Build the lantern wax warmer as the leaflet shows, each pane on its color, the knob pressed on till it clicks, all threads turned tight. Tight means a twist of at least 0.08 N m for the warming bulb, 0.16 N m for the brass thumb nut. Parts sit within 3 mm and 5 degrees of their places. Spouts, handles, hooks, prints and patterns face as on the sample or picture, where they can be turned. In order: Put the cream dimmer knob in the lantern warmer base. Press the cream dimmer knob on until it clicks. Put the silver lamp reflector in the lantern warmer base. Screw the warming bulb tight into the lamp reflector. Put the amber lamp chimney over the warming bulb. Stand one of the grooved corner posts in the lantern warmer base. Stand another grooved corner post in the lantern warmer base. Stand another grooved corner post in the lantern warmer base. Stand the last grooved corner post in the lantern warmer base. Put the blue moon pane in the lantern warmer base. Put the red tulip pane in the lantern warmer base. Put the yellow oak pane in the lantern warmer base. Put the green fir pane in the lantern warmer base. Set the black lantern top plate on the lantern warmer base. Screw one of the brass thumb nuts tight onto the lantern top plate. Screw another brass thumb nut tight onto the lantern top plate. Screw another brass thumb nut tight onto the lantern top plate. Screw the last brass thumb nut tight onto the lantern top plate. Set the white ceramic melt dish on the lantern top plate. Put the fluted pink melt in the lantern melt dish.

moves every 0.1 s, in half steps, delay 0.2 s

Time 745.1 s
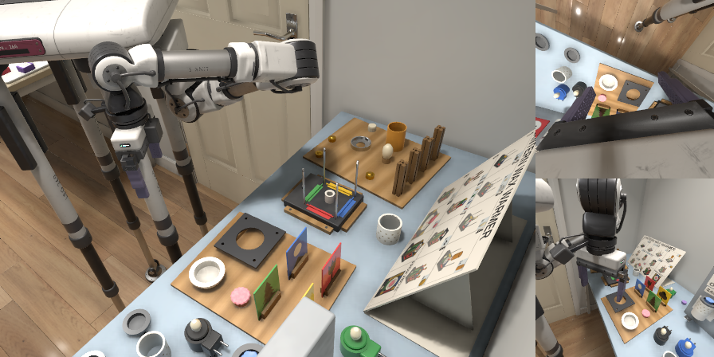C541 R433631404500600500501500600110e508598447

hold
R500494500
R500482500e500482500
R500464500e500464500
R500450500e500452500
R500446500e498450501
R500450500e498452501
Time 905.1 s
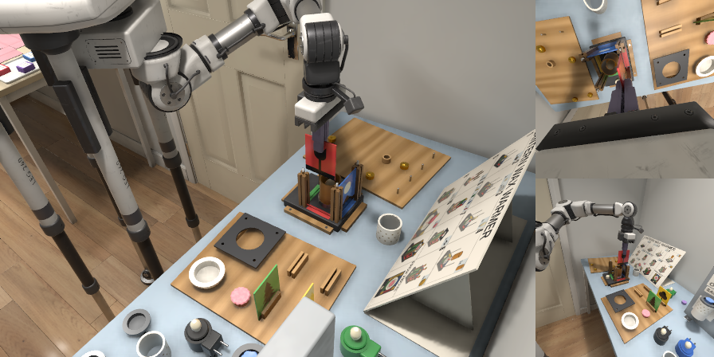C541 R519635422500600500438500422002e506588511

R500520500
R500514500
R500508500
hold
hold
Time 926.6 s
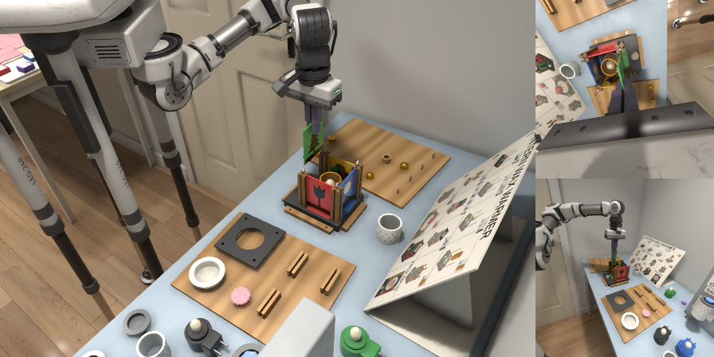C541 R517635438501600500422500563002e500593525

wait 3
R503510500
R503520500
R503524500
R500522500
R500520500
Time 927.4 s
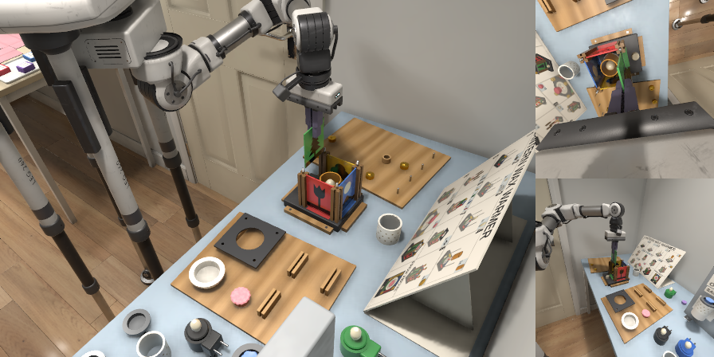C541 R517637438501600500422500562002e501594525

R500516500
hold
R500502500
hold
hold
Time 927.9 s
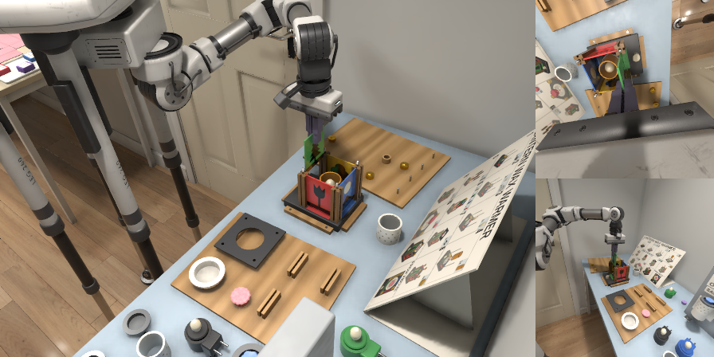C541 R518641438501600500422500562002e501596526

R500514500
R500530500
R500548500
R500556500
R500560500
R500560500
R500556500
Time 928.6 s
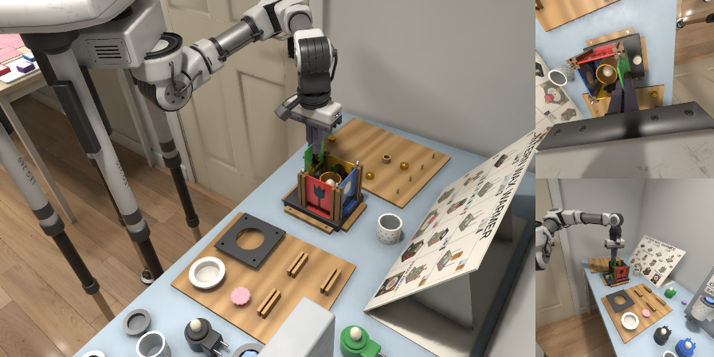C541 R518648438501600501422500562002e502600526

R500550500
R500536500
R500522500
hold
R500504500
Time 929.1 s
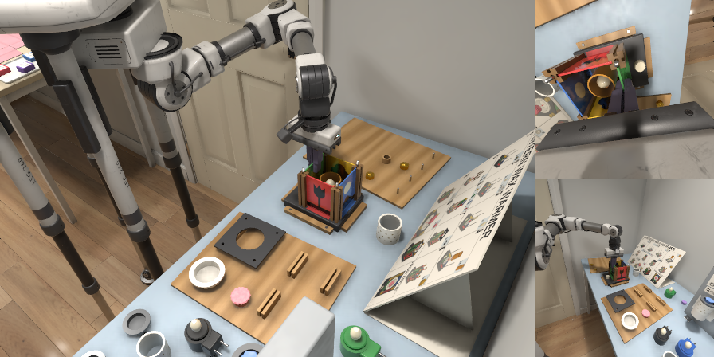C541 R518663438501600501422500562002e503606527

R500504500500498500500
hold
hold
R499504498500500500512
hold
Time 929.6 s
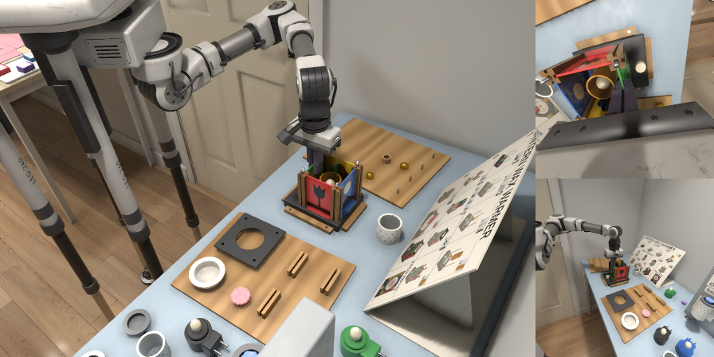C541 R518664438500600500421500562002e503607527

hold
hold
hold
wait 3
R501486502
R500470500
